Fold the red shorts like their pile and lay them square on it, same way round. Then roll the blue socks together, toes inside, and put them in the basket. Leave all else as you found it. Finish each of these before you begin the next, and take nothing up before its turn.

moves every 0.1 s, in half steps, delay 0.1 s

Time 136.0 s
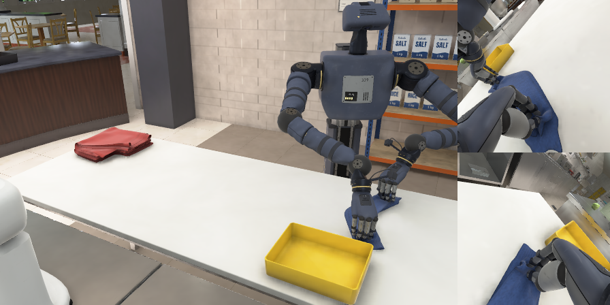C524 R605691510500600499495499400022t515529625i522566626m503567626r487567623l471570610e553622593 L642691570499600499587501549021t515470624i521436626m504433625r487433622l471431610e740638606

R499500492t500478500i499518498m502512500r501509499l501509499 L506500503t500518501i500482498r501490499l501491499
R499500492t500486498i499505499m501505500r500505499 L504500504t500506500i500486498l501495499
R499500492i500499500m500502500 L504500504t500500501i500496500r500496500
R501500494t500496499i500497501 L506500503i500503501m499500500
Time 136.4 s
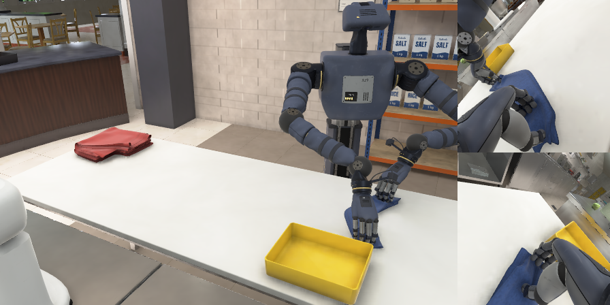C524 R605691508500600499495499400046t515513623i521575625m504574625r487574622l472575609e555622592 L643691571499600499587501549043t515481624i521421624m504425625r487426621l472425609e741637607

R499500494t500510500m500498499r500497500l500497500 L506500503t500494500i500501502r500502500l500501500
R499500492t502526497i500493499m500495499 L506500503t501488498i500502500m500502499
R499500492t503538491i500486497m500491498 L506500503t501485497i500504500m500504500r500502500l500502500
Rt503530491i500486496m500491498r500497500l501498500 Lt500491498r500502500l500502500
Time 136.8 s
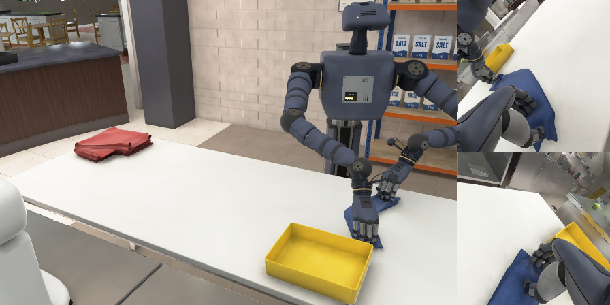C524 R605691507500600499495499400008t517542618i521564623m504567623r487571622l472572609e556622592 L645691572499600499587501550027t516468623i521425625m504428625r487428621l472426609e743637608

Rt501512497i500492498m500493499r500494500l501495500 Lt500498500i500502500m500502500r500502500l500502500
Rt499495504i500500501m500497501r500493500l500493500 Li500501500m500502500r500503500l500503500
R500498500t498490505i500501501r500494500l500493500 Lt500503501r500503500l500503500
Rt498490504i500502501m500499501r500495500l500494500 Lt500503501i500499500
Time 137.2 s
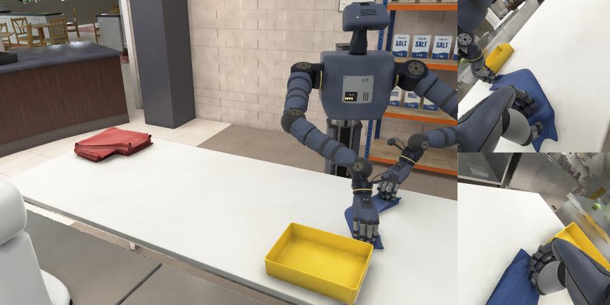C524 R605691507500600499495499400004t517543620i521562623m504562624r487564622l472566609e556622592 L645691572499600499587501549025t516469623i521427625m504430625r488431621l472429609e743637608

Rt499493503i500502501r500496500 Lr500502500l500502500
Rt499494502i500502501 Li500499500
Rt500495502i500502501m500500501l500499500 Lt500501500
Rr500499500l500499500 Lt500501500
Rt500497501
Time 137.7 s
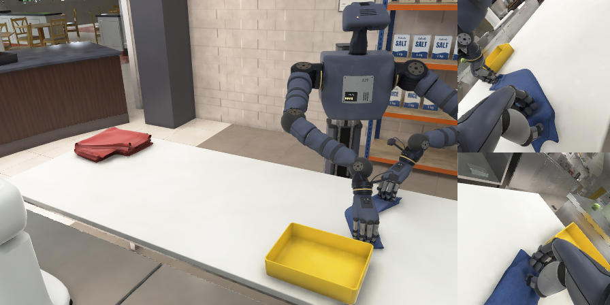C524 R605691506500600499495499400016t515532624i521565625m504561625r487559622l472561609e556622592 L645691572499600499587501549028t515472624i521426625m504430625r488433621l472431609e743637608

Rr500499500l500499500 Lt500501500
Rr500499500
hold
R500488502
R498474504t500498500
R497464506
R495462513t500490501i500507501m500510500r500510500l500513500
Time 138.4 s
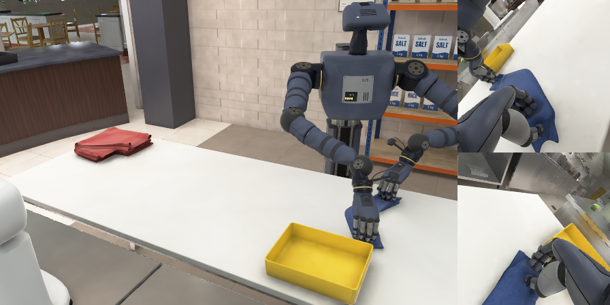C524 R605687507500600499495499400017t515531624i521565625m504562625r487559622l472561609e554620592 L645691572499600499587501549029t515472624i521426625m504430625r488433621l472431609e743637608

R490458521496494498500t500489501i500508501m500512500r500515500
R487458532492486497500l500512500
R483462542491482495500t500496500i500503500l500506500e430480524
R481464550491482495500e429480530
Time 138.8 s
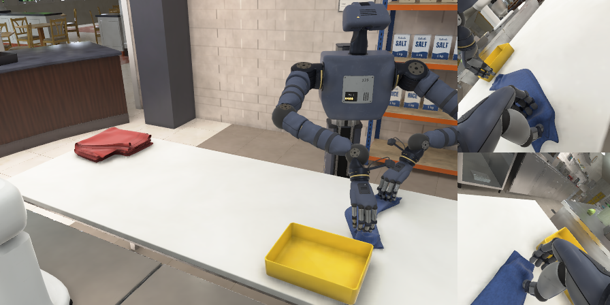C524 R603678512501600495501495400037t515521625i521573626m504573625r487573622l472574609e542616596 L645691572499600500587501549029t515472624i521426625m504430625r488433621l472431609e743637608

R480470557490484497500e430486536
R479476561490484497500
R477482567491482495500 L500502502
R476486569491482495500
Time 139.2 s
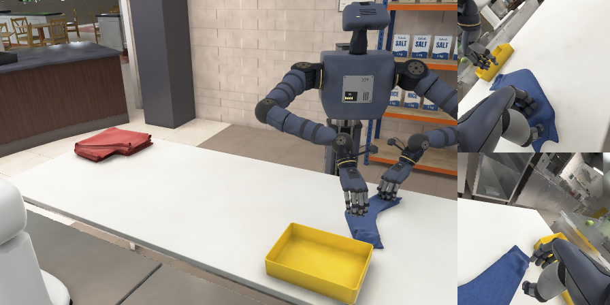C524 R598672525505599487513486402038t515520624i521573626m504573625r487574622l472576609e527614605 L645691572499600500587501549029t515472624i521426625m504430625r488433621l472431609e743637608

R476492571492482497500
R478496573492482497500 L500500500
R480500575491482495500e446500560
R480502575489484495500e451498562
